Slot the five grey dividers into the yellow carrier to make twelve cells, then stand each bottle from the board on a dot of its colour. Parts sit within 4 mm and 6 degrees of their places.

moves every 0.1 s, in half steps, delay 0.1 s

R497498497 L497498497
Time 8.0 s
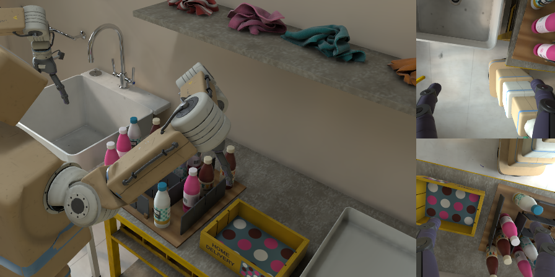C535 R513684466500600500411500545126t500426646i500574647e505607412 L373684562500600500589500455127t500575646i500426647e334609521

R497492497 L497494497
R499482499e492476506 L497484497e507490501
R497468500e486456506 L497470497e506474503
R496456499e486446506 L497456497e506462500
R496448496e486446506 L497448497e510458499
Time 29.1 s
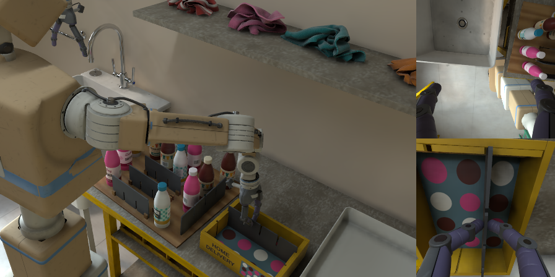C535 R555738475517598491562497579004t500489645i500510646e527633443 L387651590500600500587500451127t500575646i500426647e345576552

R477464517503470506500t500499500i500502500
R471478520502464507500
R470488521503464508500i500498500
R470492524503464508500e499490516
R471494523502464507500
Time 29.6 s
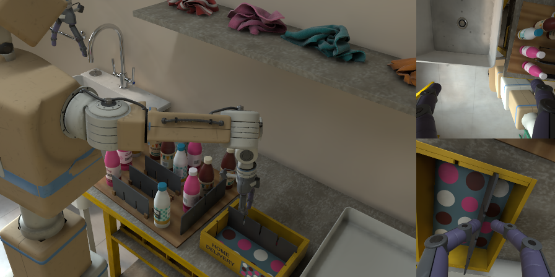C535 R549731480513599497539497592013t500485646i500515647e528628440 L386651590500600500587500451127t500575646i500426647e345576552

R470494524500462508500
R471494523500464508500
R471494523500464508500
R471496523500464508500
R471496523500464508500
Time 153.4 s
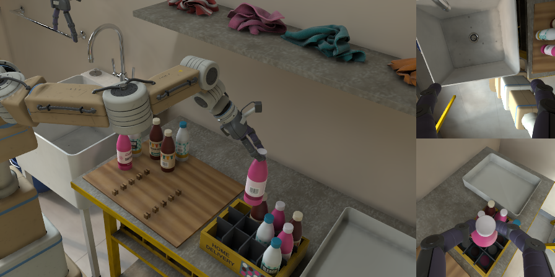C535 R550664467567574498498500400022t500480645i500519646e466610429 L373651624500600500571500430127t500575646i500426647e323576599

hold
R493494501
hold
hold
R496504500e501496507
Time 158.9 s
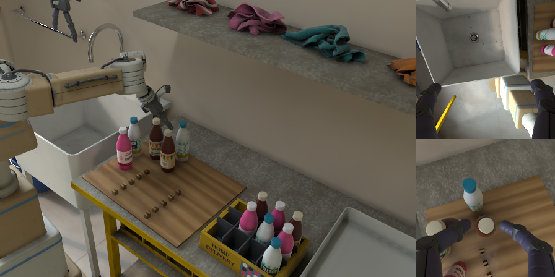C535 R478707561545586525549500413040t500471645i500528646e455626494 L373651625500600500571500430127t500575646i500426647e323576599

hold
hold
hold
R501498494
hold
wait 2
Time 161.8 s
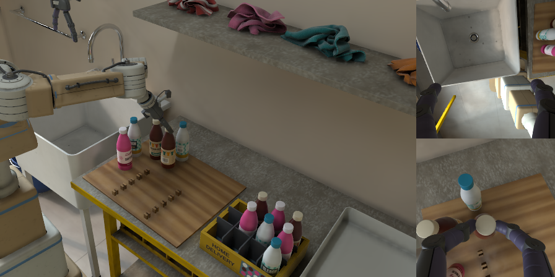C535 R480707559545586526549500413021t500481646i500519646e456626491 L373651625500600500571500430127t500575646i500426647e323576599

R525422454500504500500e526448466
R537430436500506500500
R546440422500508500500
R552456414499510502500
R556460412499510502500e523468431
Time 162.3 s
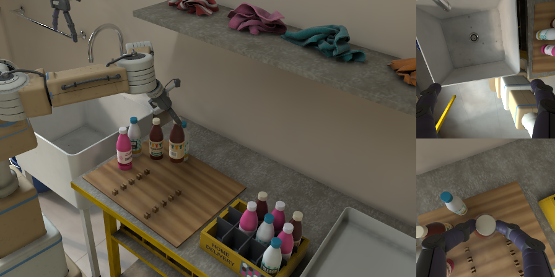C535 R489691544546585524545501411021t500481646i500519646e463616479 L373651625500600500571500430127t500575646i500426647e323576599

R555464409498510499500e518470428
R553464408498510499500e514478422
R553464408500510500500e511486420
R555462409500510500500e506492425
R555462409498508499500e501492427
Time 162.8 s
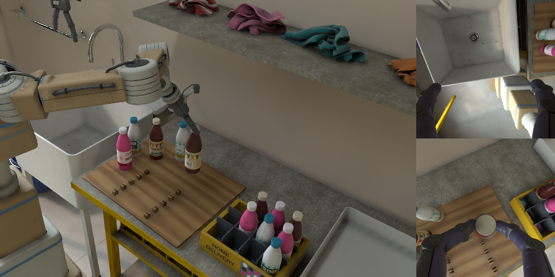C535 R507682516548586519536501407021t500481646i500519646e469609451 L373651624500600500571500430127t500575646i500426647e323576599

R553464412498508499500e496490436
R553464412500510500500
R554462411500510500500
R554462411498510499500
R552462410498510499500
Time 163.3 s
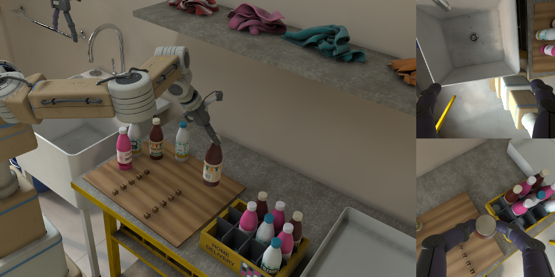C535 R521674494549586515529501404021t500481646i500519646e468608436 L373651624500600500571500430127t500575646i500426647e323576599

R551464412501510498500
R554464411501510498500
R554470411498510499500
R552476410498510499500
R555480409499510497500
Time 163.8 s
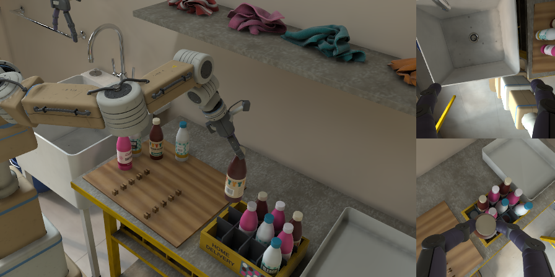C535 R537666469550586511520501402021t500481646i500519646e465609425 L373651624500600500571500430127t500575646i500426647e323576599

R554486411499510497500
R547488420499508497500
R539490432498508499500
R528492454
R513494475499504497500
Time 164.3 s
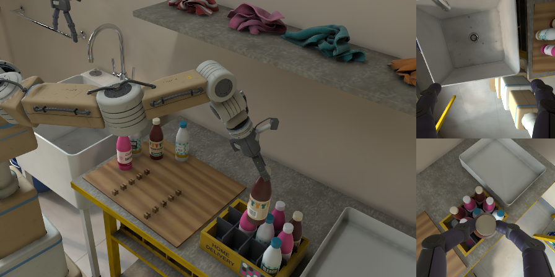C535 R551665447550586507512501401021t500481646i500519646e464608425 L373651624500600500571500430127t500575646i500426647e323576599

R503492490
hold
hold
hold
hold
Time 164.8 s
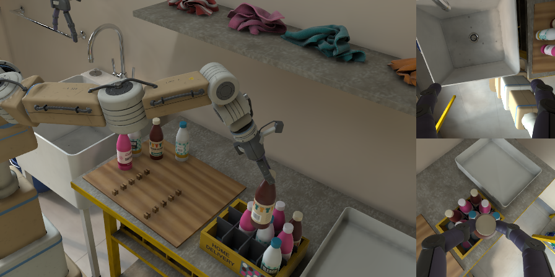C535 R552664445551586506511500401021t500481646i500519646e465608426 L373651624500600500571500430127t500575646i500426647e323576599

hold
R493496501
R491496504
hold
hold
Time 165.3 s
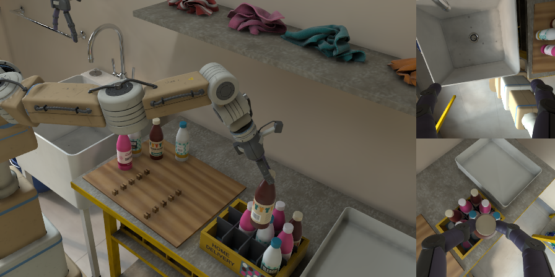C535 R552664445551586506511500401021t500481646i500519646e465608426 L373651624500600500571500430127t500575646i500426647e323576599

hold
R493506501
R493520501
R494542499
R495562497
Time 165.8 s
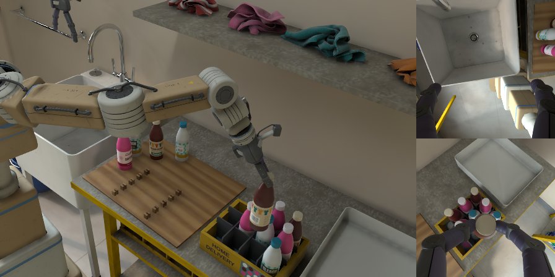C535 R552668445551586506511500401021t500481646i500519646e465609425 L373651624500600500571500430127t500575646i500426647e323576599

R495578497
R496584500
R496574500
R494564499
R493554501
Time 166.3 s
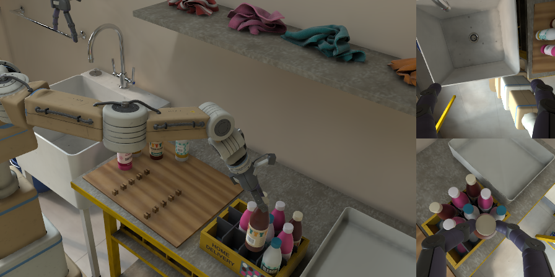C535 R552691445551586506511500401021t500481646i500519646e465618423 L373651624500600500571500430127t500575646i500426647e323576599

R493550501
R494552499
R496558498
R496556500
R495552502
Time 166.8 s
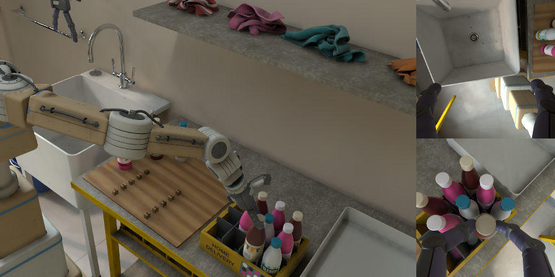C535 R552708445551586506511500401021t500481646i500519646e466625425 L373651624500600500571500430127t500575646i500426647e323576599

R494536499
R494522499t500517494i500476490
R494510499t500506498i500491497
R496502500t500499500i500501500
Rt500497500i500503500
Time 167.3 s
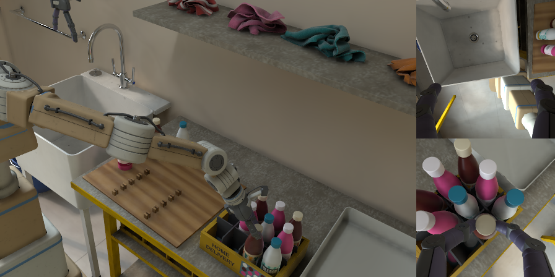C535 R552716445551586506511500401024t500480646i500520647e466631429 L373651624500600500571500430127t500575646i500426647e323576599

Rt500495500i500505500
Rt500492500i500508500
hold
Rt500497500i500504500
hold
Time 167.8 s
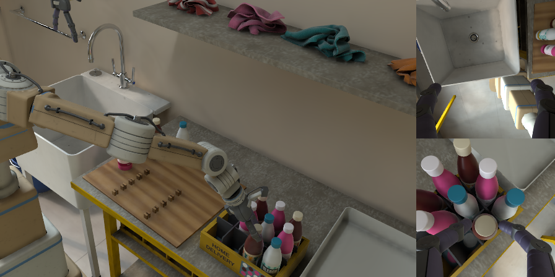C535 R552717445551586506511500401040t500471646i500528647e467631429 L373651624500600500571500430127t500575646i500426647e323577599

R494494499
R495492497
hold
hold
hold
R494470504
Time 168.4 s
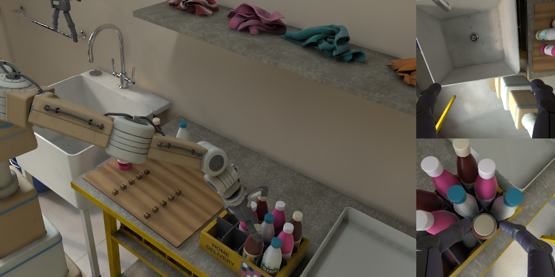C535 R552716445551586506511500401040t500472646i500528647e466631429 L373651624500600500571500430127t500575646i500426647e323576599

R490444511500498500500e503468490
R478436536500492500500e500460487
R466442563500486500500
R457464581500484500500
R450484591499482502500
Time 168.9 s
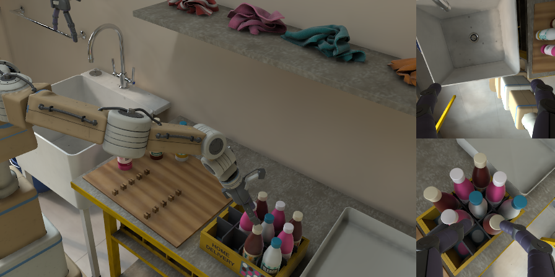C535 R547704455551585510518500402040t500472646i500528647e465622424 L373651624500600500571500430127t500575646i500426647e323576599

R446494594499480502500
R444496588500480500500
R441496587500482500500
R436496588502482501500
R435496586502482501500
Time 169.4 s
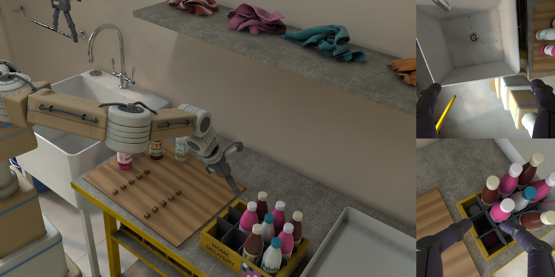C535 R534703478549586517534500406040t500472646i500528647e466622427 L373651624500600500571500430127t500575646i500426647e323576599

R434496583500480500500
R430496581500480500500
R427496580500482500500e509492545
R426496577500482500500
R424496576502482501500
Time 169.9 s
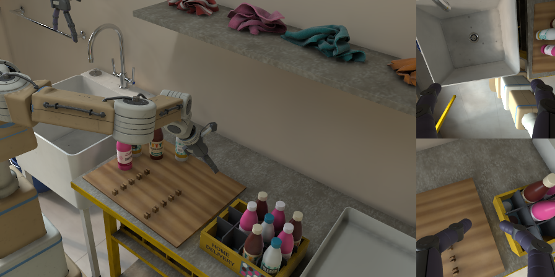C535 R516703501545586525550500413040t500472646i500528647e469621435 L373651624500600500571500430127t500575646i500426647e323576599

R420498574501482503500
R419498571499480502500
R419496569500482500500
R418496566500482500500
R417496563500482500500
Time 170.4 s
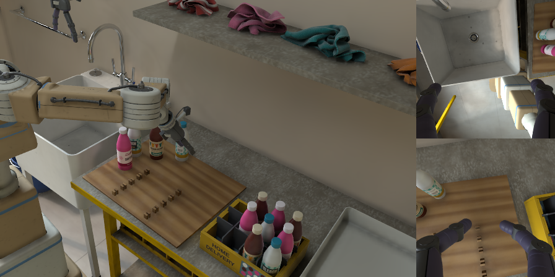C535 R495703522539586533564500423040t500472646i500528647e470621448 L373651624500600500571500430127t500575646i500426647e323576599

R412496563500482500500e494496571
R412496559500482500500e493492572
R412496559500482500500e487500572
R410496558500482500500e483502574
R411498554500484500500
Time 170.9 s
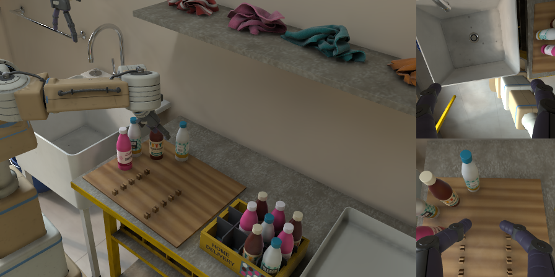C535 R471703539533586539576500435040t500472646i500528647e468620466 L373651624500600500571500430127t500575646i500426647e323576599

R409496553500484500500
R406496554500482500500
R408500550500482500500
R411506545501484503500
R433516531501488503500
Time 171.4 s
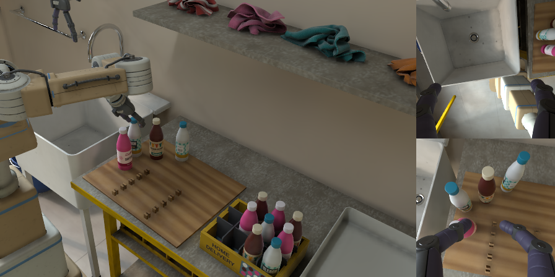C535 R444703556526586544587500450040t500472646i500528647e458622490 L373651625500600500571500430127t500575646i500426647e323576599

R454522520500492500500
R479514507
hold
hold
hold
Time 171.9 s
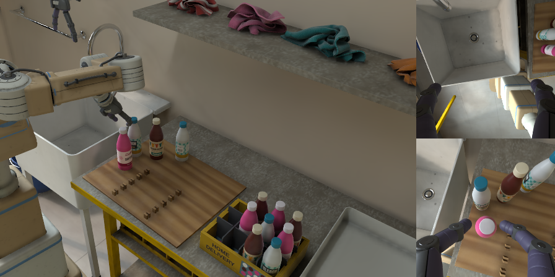C535 R436707560524586545589500454040t500472646i500528647e454624494 L373651625500600500571500430127t500575646i500426647e323576599

hold
hold
R502498496
R504500496
hold
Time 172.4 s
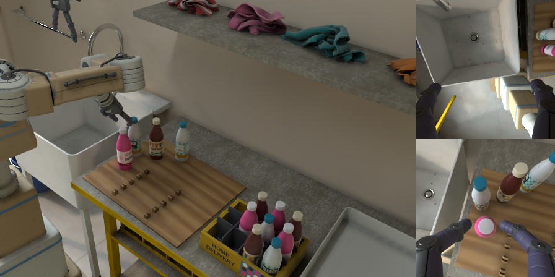C535 R436707560524586545589500454040t500472646i500528647e455624494 L373651625500600500571500430127t500575646i500426647e323576599

R500498496
hold
hold
R499510497
R499522497
R497526496
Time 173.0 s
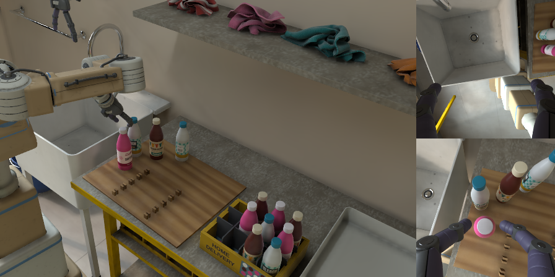C535 R437709560524586545589500454040t500472646i500528647e455625494 L373651625500600500571500430127t500575646i500426647e323576599

R497526496t500505500i500495500
R497524496
R497520496503500499500t500505500i500495500
R497510496t500505500i500495500
Rt500505500i500495500
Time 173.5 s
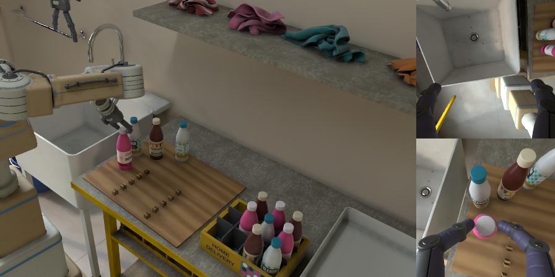C535 R436716560524586546589500454030t500477646i500523647e454631493 L373651625500600500571500430127t500575646i500426647e323576599

Rt500505500i500495500
Rt500504499i500495499
Rt500511495i500483493
Rt500519491i500472487
Rt500521490i500469484
Rt500521491i500469485
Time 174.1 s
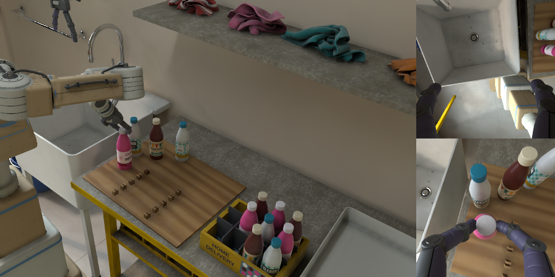C535 R436717560524585546589500454023t500481646i500520646e454631493 L373651625500600500571500430127t500575646i500426647e323576599

hold
R498494499
R498492499
R499484497
R500472496
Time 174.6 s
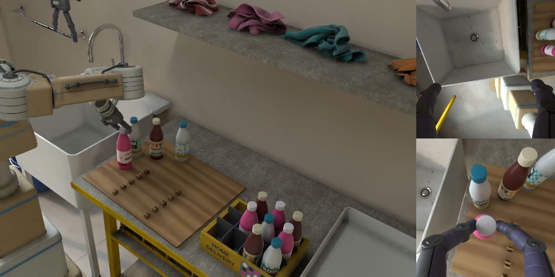C535 R436716560524585546589500454022t500481645i500520646e454631493 L373651625500600500571500430127t500575646i500426647e323576599

R503452495
R512434490500502500500
R527424482500506500500
R542424474500508500500
R562434466500512500500
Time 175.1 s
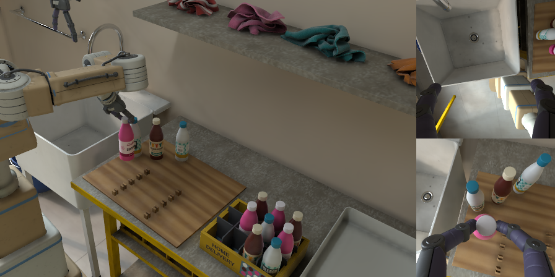C535 R442699557525585546587500451022t500481645i500520646e459619488 L373651625500600500571500430127t500575646i500426647e323576599

R575450457498514499500
R583460450498516499500
R587466447500518500500
R589468444500520500500e522482433
R586472440500520500500e518486433
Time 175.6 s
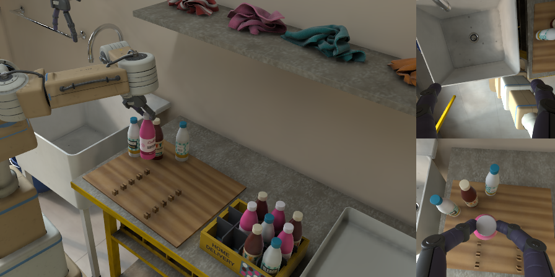C535 R463690545531585541579500439022t500481645i500520646e465614474 L373651625500600500571500430127t500575646i500426647e323576599

R583470437500520500500e514488431
R580470435498518499500e510490436
R577470431498518499500e506492438
R576468429500520500500e504494435
R573468425501520498500e500496437
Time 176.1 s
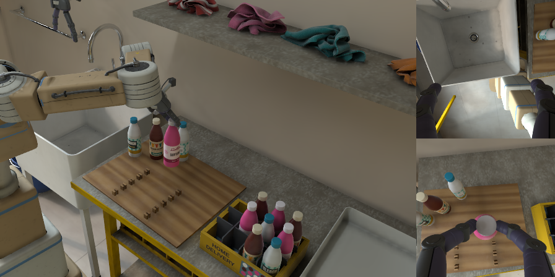C535 R487683527538586535567500426022t500481645i500520646e469610454 L373651624500600500571500430127t500575646i500426647e323576599

R570470423501520498500e496494445
R567470420498520499500e495498444
R564468418498520499500e493500447
R560468416500520500500e490500448
R555470413500520500500
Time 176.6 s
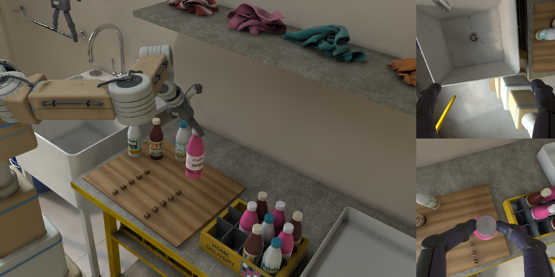C535 R507675505544586527552500415022t500481645i500520646e468609436 L373651624500600500571500430127t500575646i500426647e323576599

R551468412499520497500
R548468408499520497500
R544470408498518499500
R539468408498518499500
R533472416498518499500
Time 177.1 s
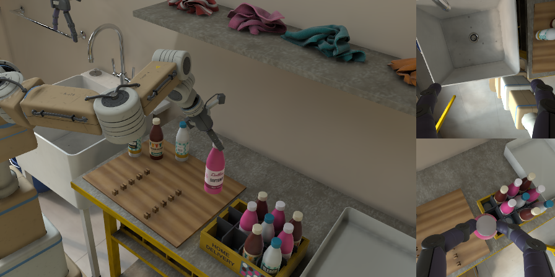C535 R521668479548586519536500407022t500481645i500520646e464611421 L373651624500600500571500430127t500575646i500426647e323576599

R525476432498514499500
R517482453500510500500
R508486470501506498500
R500490487499504497500
hold
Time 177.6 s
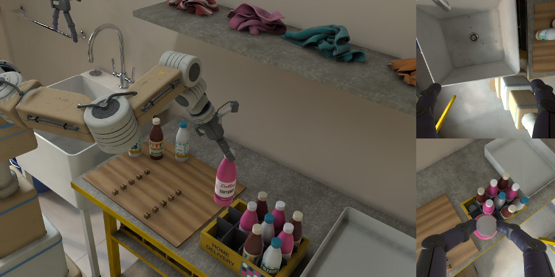C535 R527664465550586514526500403022t500481645i500520646e461612415 L373651624500600500571500430127t500575646i500426647e323576599

hold
hold
hold
hold
R495494502
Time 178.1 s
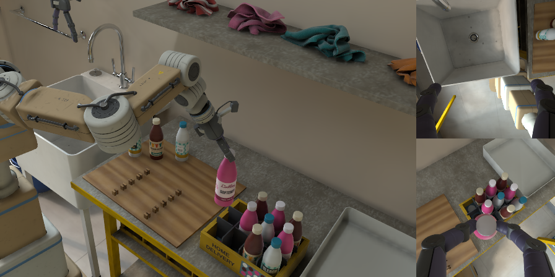C535 R527664465550586513526500403022t500481645i500520646e461612415 L373651624500600500571500430127t500575646i500426647e323576599

R494494504
hold
hold
hold
R496506500
R494520499
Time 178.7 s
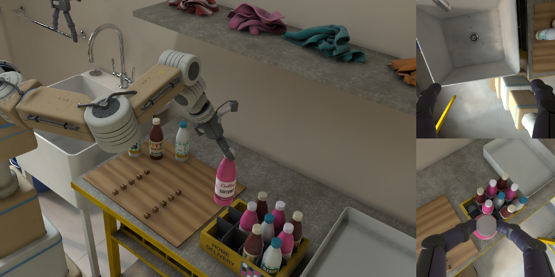C535 R527664465550586513526500403022t500481645i500520646e461612415 L373651624500600500571500430127t500575646i500426647e323576599

R496542498
R496562498
R496578500
R496584500
R496578498
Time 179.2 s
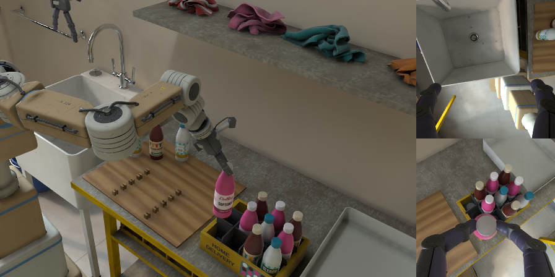C535 R527681465550586513526500403022t500481645i500520646e461618413 L373651624500600500571500430127t500575646i500426647e323576599

R496568500
R496556500
R496550500e508508511
R494554499e506508514
R496556500e509510518
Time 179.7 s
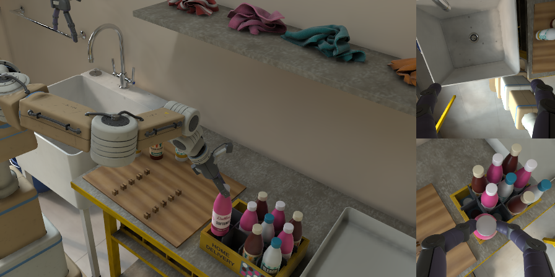C535 R527699465550586513526500403022t500481645i500520646e461621414 L373651624500600500571500430127t500575646i500426647e323576599

R496558500
R496552500
R494536499
R496522498t500516494i500476490
R496510500t500505498i500492497
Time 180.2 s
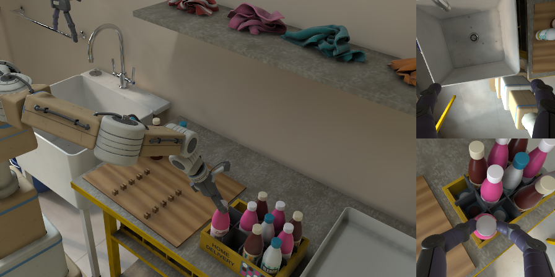C535 R527714465550586513526500403022t500481645i500520646e463624418 L373651624500600500571500430127t500575646i500426647e323576599

R496504500t500499500i500501500
Rt500497500i500503500
Rt500495500i500504500
Rt500492500i500507500
Ri500507500
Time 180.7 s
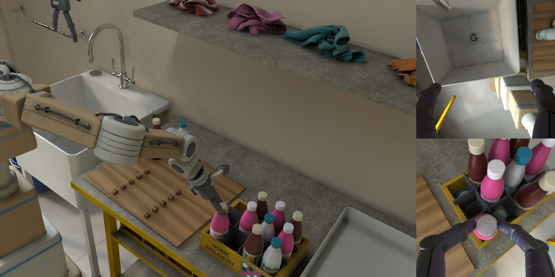C535 R527716465550585513526500403029t500478646i500523646e463625419 L373651624500600500571500430127t500575646i500426647e323577599

Ri500503500
R496478500
R495452502500498500500
R489436521501494498500
R481432546501490498500
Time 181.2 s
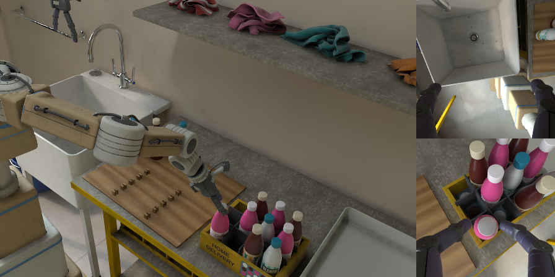C535 R527712466550585514526500404040t500471646i500528646e463624417 L373651624500600500571500430127t500575646i500426647e323576599

R475448572502488496500
R470478590500484496500
R468496600500482496500
R464498603502482496500
R464500598504484497500
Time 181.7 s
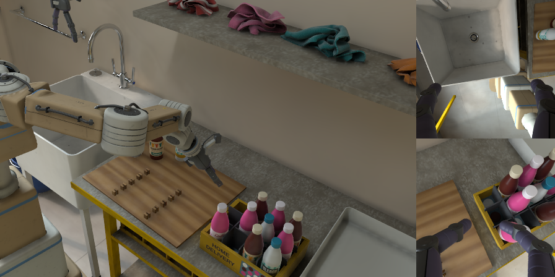C535 R521702486551584521539500408040t500471646i500528646e466621425 L373651624500600500571500430127t500575646i500426647e323577599

R463500600504482496500e518496572
R463498600503482495500e513498576 Le507502499
R466496599503484495500e512504575
R465500601504484496500
R465502601502482496500
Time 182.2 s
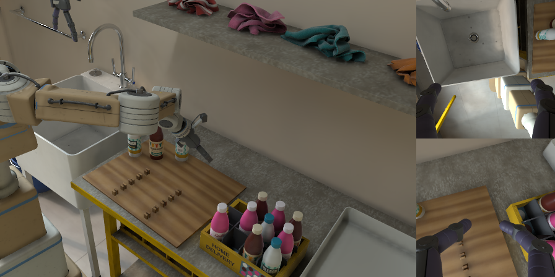C535 R511703517549581532554500416040t500471646i500528646e470622447 L373651624500600500571500430127t500575646i500426647e323576599

R466498599503482495500
R464498598504482496500
R464498598504482496500
R467498597504482497500
R466500599504482497500
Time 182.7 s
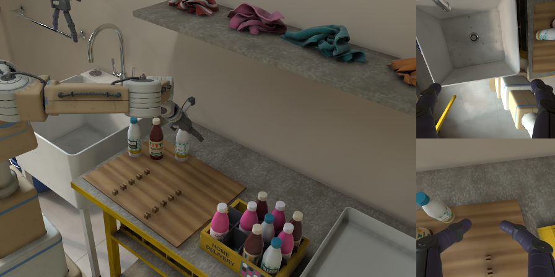C535 R502704546546578542568500427040t500471646i500528646e468624468 L373651624500600500571500430127t500575646i500426647e323576599

R466500599504484496500
R465500597504484496500
R465502597506482496500
R473512576504486497500
R482524549504490497500
